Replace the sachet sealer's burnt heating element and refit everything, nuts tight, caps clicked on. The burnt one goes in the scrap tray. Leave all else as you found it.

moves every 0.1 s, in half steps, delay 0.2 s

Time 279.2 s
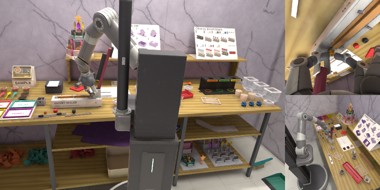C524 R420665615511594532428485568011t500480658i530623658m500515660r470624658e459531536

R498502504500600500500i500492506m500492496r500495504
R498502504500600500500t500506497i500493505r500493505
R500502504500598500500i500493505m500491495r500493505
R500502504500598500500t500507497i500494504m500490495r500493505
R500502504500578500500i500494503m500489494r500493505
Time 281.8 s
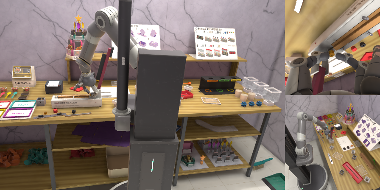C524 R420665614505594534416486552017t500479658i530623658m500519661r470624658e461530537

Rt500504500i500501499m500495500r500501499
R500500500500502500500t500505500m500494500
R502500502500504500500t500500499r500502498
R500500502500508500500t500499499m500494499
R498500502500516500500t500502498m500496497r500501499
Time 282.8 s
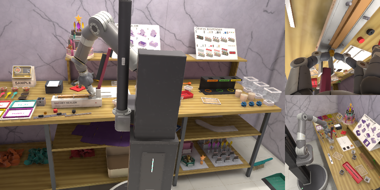C524 R420665615520594527450486585010t500481658i530619662m500514661r470619662e454536534

R500500504502598500500i500492505r500494505
R499500506500600500500i500492505
R499502506500592500500i500492505m500484490
R500502504500556500500t500509495i500492505r500497502
Ri500492504r500496503
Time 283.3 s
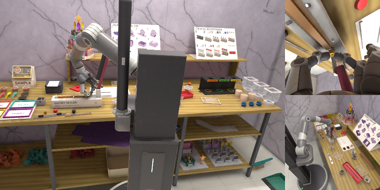C524 R420665615534594499542485590010t500481658i530607670m500514661r470608670e443551540

Ri500493503r500496502
Ri500495502r500500499
Rt500507497m500488493r500502499
R500500502500500500500t500502499i500501500m500496498r500502499
R500500502500494500500t500499500i500503499m500501500
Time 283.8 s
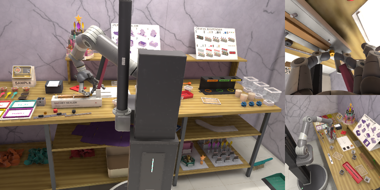C524 R420665615534594494555485582010t500481658i530596675m500515661r470606671e442555544

R500502500500454500500t500498500m500502500
R500500498500414500500t500496500m500504500e511462459
R502500496500398500500
R500498496502396500500t500499500i500506497m500504500r500506496
R502500496502396500500i500516491m500502499r500514491
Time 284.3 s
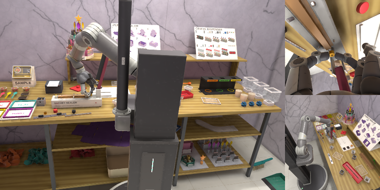C524 R420665615533594508516486598015t500479658i530599674m500517661r470601674e443551540

R502498496500396500500t500501500i500516490r500520485
R502498496500396500500i500513491m500500499r500517487
R502500496500404502500i500509492m500499500r500510492
R500500496500442502500i500510491r500505496
R500498500i500508493r500505496
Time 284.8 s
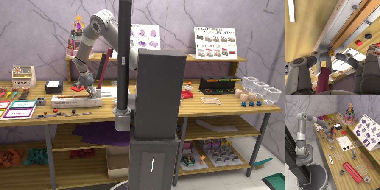C524 R420665614507594533420486558017t500479658i530617664m500519660r470616665e459531536

R498500500500500500500r500505496
Ri500503497r500505496
Rt500504500i500504497m500495500r500506494
R502500502500502500500t500505500
R502500502500504500500t500505500m500494500
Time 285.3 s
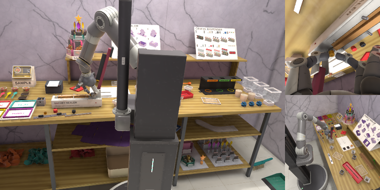C524 R420665614504594534416485552016t500479658i530620661m500518660r470621661e460530537

R500500502500508500500t500499500m500494500r500504496
R500500502500516500500t500501499m500496498
R500502504500548500500t500505496i500498501m500492494r500502498
R500502504500584500500t500509495i500494505m500488492r500498502
R498500504500598498500t500509495i500492507m500486491r500495504
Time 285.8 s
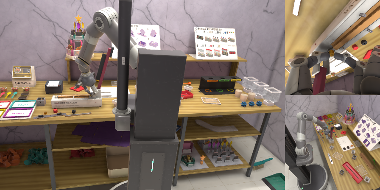C524 R420665615511594532428485568010t500481658i530622659m500514661r470619662e457532535

R499500506500600500500i500493505r500494505e445564502
R499500506500598500500i500495504r500494505
R501500506500598500500i500495503r500494504
R502500504500600500500i500494504
R502500504502592500500r500496502
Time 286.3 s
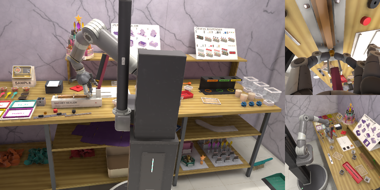C524 R420665615533594509515486598010t500481658i530610669m500514661r470610669e444549538

R500500502502556500500i500495503m500485491r500495503
R500500502500518500500r500495503
Rr500494503
Ri500497501r500496502
Rt500506497i500498501m500489494r500499501
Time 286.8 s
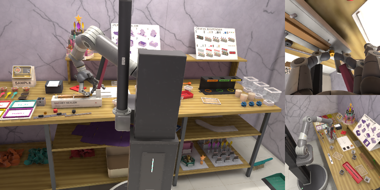C524 R420665615534594494556485582010t500481658i530604673m500514661r470604672e441555543

Rt500502499i500501500m500496498r500502499
R500500500500492500500t500499500i500502499m500501500r500502499
R500500500500454500500t500498500m500502500
R498500498500416500500t500496500m500504500
R500500496500400500500
R502500496500396502500t500499500i500506496m500503500r500507496
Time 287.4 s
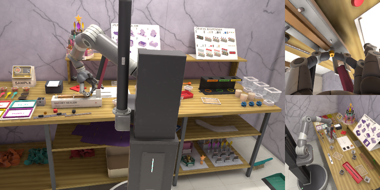C524 R420665615534594502534486593012t500480658i530603673m500515661r470603673e442553542

R502498496502396502500t500501500i500513491r500513491
R503498494502396500500i500515490r500516489e547440479
R503498494500398500500i500513490m500500499r500513490
R500500496500406500500i500509493r500509493
R500498500502442502500r500505496
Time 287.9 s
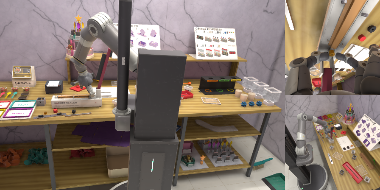C524 R420665615516594530440486578017t500479658i530618663m500519661r470617663e452537534

R500498500500482502500i500505496r500503497
Ri500504497
R500500500500502500500
R502500500
Rt500504500m500496500
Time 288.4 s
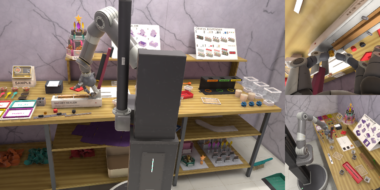C524 R420665614504594534416485552016t500479658i530624657m500518660r470624657e461530537

R502500502500502500500t500505500m500495500
R502500502500504500500t500505500m500495500
R500500502500508500500t500499500m500495500
R500500502500516500500t500501499m500497499
R498502504500548500500t500505497i500498502m500492496r500495504
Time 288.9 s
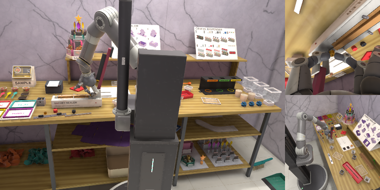C524 R420665614505594534417485554010t500481659i530624658m500515660r470625657e460530536

R498500504500582500500t500508495i500494505m500488492r500493506
R498500504500598498500t500509495i500491508m500486491r500492506
R498500504500600498500i500491507r500492506
R499500506500600500500i500492506r500492506
R501500506500600500500i500494504r500492505e463560526
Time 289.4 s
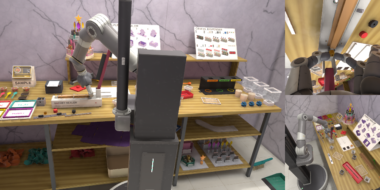C524 R420665615525594523467486593010t500481658i530617664m500514661r470617663e451539534

R500500504502598500500r500492505
R502500504502592500500r500492505
R500500502500556500500i500502498r500492505
R500500502500518500500r500492505
Rr500492504
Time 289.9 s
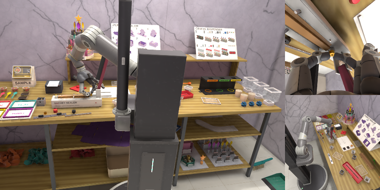C524 R420665615534594494554485583010t500481658i530604673m500514661r470604672e441555543

hold
Rt500506496i500505497m500489493r500498501
R500500500500500500500t500502499i500502499m500496498r500502499
R500500500500494500500t500499500i500501500m500501500r500503499
R498500500500456500500t500498500m500502500r500503499
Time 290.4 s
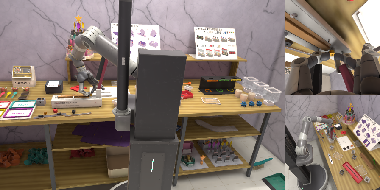C524 R420665615534594494555485582010t500481658i530603674m500514661r470597676e441555543

R500500498500416500500t500496500m500504500
R502500496500398500500t500497500
R500498496500396500500i500502499m500503500r500504497
R500498496500396500500t500501500i500512492r500513492
R502498496500396502500i500512492r500516490e548440483
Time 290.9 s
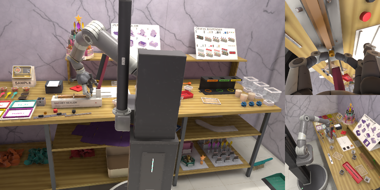C524 R420665615531594515495486599017t500478658i530603673m500518661r470600674e444548537

R502498496500398502500i500515488r500516489
R502500496502406502500i500511491m500500499r500512491
R500500498502442502500i500509493
Ri500509492r500504496
Ri500505496r500502498
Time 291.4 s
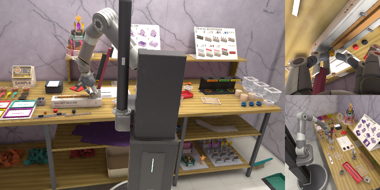C524 R420665614505594534418485555017t500479658i530618663m500519660r470621660e458532535

R500500500r500502498
hold
hold
R502500500500502500500t500505500m500495500
R502500500500504500500
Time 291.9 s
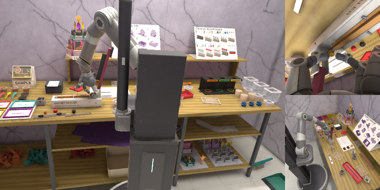C524 R420665614504594534416485552016t500479658i530623659m500519660r470624657e460530536

R500500500500506500500t500500499i500502498m500495500
R498500502500514500500t500499499m500495500
R498500504500548498500t500502498m500497498r500499501
R498500504500584498500t500506497i500499501m500493495r500494505
R498502504500598500500t500509496i500495504m500488492r500493506
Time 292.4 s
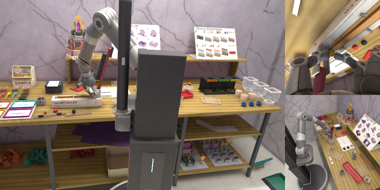C524 R420665615508594533423485562010t500480658i530622659m500514661r470624657e459531535

R498500504500600500500t500509496i500492507m500487492r500492506
R498500504500600500500i500491507r500492506
R498500504500598500500i500492506r500492506
R499500506500598500500i500493505r500492505
R500500504500592500500r500492505
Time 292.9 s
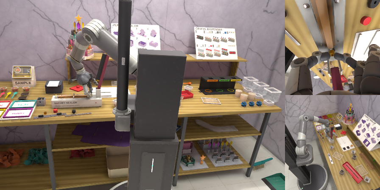C524 R420665615532594512505486599010t500481658i530613666m500514660r470614665e445546536

R500500504500556500500i500497502r500492505
R500500502500518500500i500498501r500492505
Rr500492504
Ri500498501
Rt500506497i500498501m500489494r500498501
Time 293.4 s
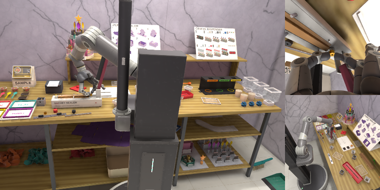C524 R420665615534594494555486582010t500482658i530607671m500515661r470600674e441555543

R500500502500500500500t500502499i500499500m500496498r500502499
R500500502500494500500t500499500i500501499m500501500r500504499
R500500500500456500500t500498500i500502499m500502500r500503499
R500500498500414502500t500496500m500504500e513460459
R500500496502398502500t500498500i500504498m500504500r500504497
R500498496502396500500i500506496r500509495
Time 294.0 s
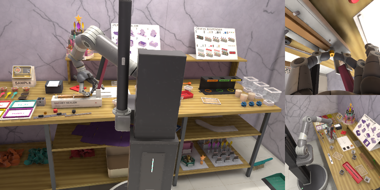C524 R420665615535594498543486589011t500481658i530606671m500515661r470602674e442554542

R502498496500396500500i500511492r500514491
R502500496500396500500r500513491
R502500496502396500500i500509492r500511491
R502498496502404502500i500507494r500509492
R500498498500442502500t500501500r500505496
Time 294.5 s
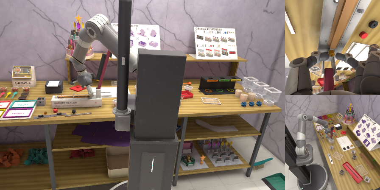C524 R420665615520594528448486584017t500478658i530617664m500519661r470614666e452538534

R500498500i500503497r500505496
Ri500501499
R500500500500502500500r500504496
R502500500t500504500m500495499
R502500500500502500500t500505500m500494499
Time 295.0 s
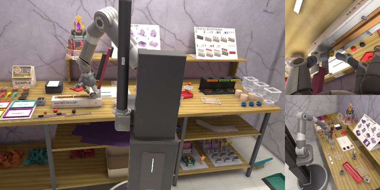C524 R420665614504594534416485552017t500479658i530624658m500519661r470622659e460530536

R502500500500504500500t500499500
R500500502500508500500m500495500
R500502502500516500500t500501499m500497499r500500501
R500500502500548500500t500506498i500495504m500493496r500495505
R500500502500582500500t500509496i500493506m500488493r500493506
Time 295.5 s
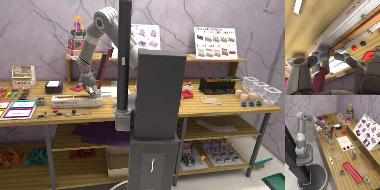C524 R420665614505594534418485555011t500480658i530625657m500514660r470624657e459530536

R498500504500598498500t500509495i500493506m500486491r500491508
R497500506500600500500i500492506r500491507e443566502
R499502506500598500500i500492506r500493505
R499500506500598500500i500492506r500495504
R500500504500598500500i500492505r500495503
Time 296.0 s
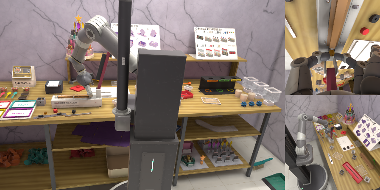C524 R420665615527594520477486596010t500481658i530617664m500514661r470615666e447543534

R500500504502592500500i500492505r500497502
R500500504500556500500i500493504
R500500502500518500500i500493504
hold
hold
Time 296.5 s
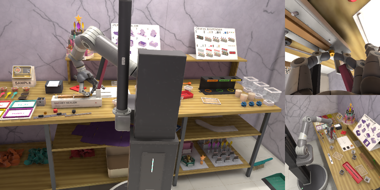C524 R420665615534594494554486583010t500481658i530604672m500514661r470605672e441556543

Rt500506497i500498501m500489494r500502499
R500500502500492500500t500502499i500501500m500496498r500501500
R498500500500456500500t500499500i500502499m500501500
R498500498500414502500t500498500m500502500r500499501
R498500496500396502500t500496500m500504500
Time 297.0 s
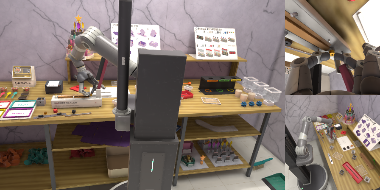C524 R420665615534594496550485585010t500481658i530601674m500514661r470606672e441556542

R502500498500396500500t500498500
R502498498502396500500i500510493m500503500r500509494
R502498496502396500500i500515491r500514490e548438481
R503498494500396500500i500515490r500513491
R502500496500404502500t500501500i500511492r500510492
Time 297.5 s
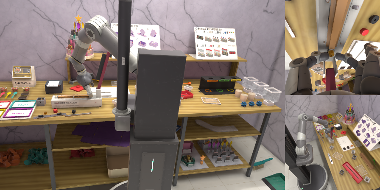C524 R420665615520594528448486584017t500478658i530610668m500519661r470612667e451538533

R502498498500442502500i500508493m500500499
R500498498i500506495r500505495
Ri500504496r500504496
R500502500500502500500r500504496
Ri500501499r500503497
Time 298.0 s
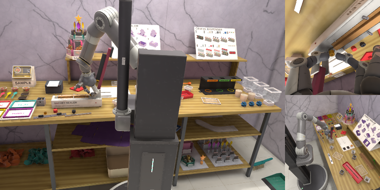C524 R420665614504594534416485552016t500479657i530623659m500519660r470621661e460530536

R502500502t500504500i500502499m500496500r500505496
R502500502500502500500t500505500m500495500
R502500500500504500500t500499500
R500500502500506500500t500499500m500495500
R498500502500516500500t500501499m500498499r500502498
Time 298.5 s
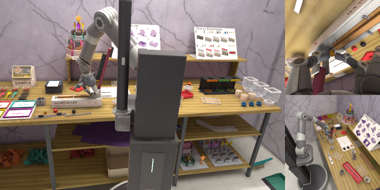C524 R420665614505594534417485553011t500481658i530625656m500515660r470623659e460530536

R498500502500548500500t500505498i500497503m500493496r500499501
R498500502500582500500t500509496i500493506m500489493r500495504
R498500504500598498500i500492507m500486492r500492507e439562487
R497500506500600500500i500492506r500492507
R498502504500600500500t500509495i500492506r500492506
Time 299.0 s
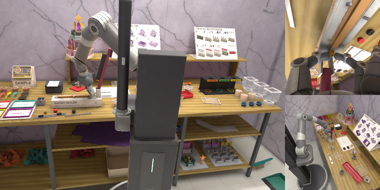C524 R420665615523594525458486590010t500481658i530619662m500514660r470618663e450540533

R500502504500600500500i500492506r500494505
R500502504500598500500i500492505r500496503
R502502504500592500500i500493505r500498501
R500500504500556500500
R500500502500518500500i500496502r500499501
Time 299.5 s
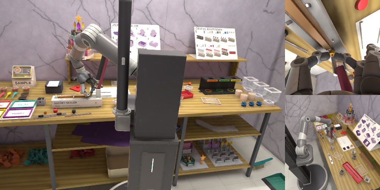C524 R420665615534594499541486590010t500481658i530608670m500515661r470609670e442552539

Ri500501499m500486491r500496502
Ri500502499r500497502
Rt500506497i500499500m500489494r500499500
R500500502500500500500t500502499i500497502m500496498r500502499
R500500500500492500500t500499500m500501500r500503498
R498500500500454500500t500498500m500502500r500502499e503484476
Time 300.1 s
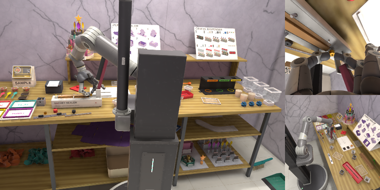C524 R420665615534594494556486582010t500481658i530606671m500515661r470605672e441556543

R498500498500416500500t500496500m500504500
R500500496500400500500m500503500
R502500496502396502500t500499500i500509494m500503500r500508494
R502498496502396502500t500501500i500510493r500510492
R503498494500396500500i500516488r500511492
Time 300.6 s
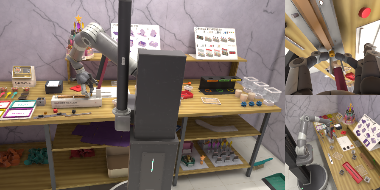C524 R420666615531594514496486599017t500478658i530604673m500518661r470608670e446545535

R502500496500398500500i500513490m500500499r500510492
R502500498502406502500i500510492r500507494
R500498498502442502500
R500498498500482500500
Ri500501499r500501499
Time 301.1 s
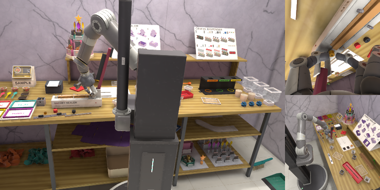C524 R420666615507594533420485559017t500479658i530622659m500519660r470622659e458532535

hold
hold
R502500502
Rt500505500m500495500
R500500500500502500500
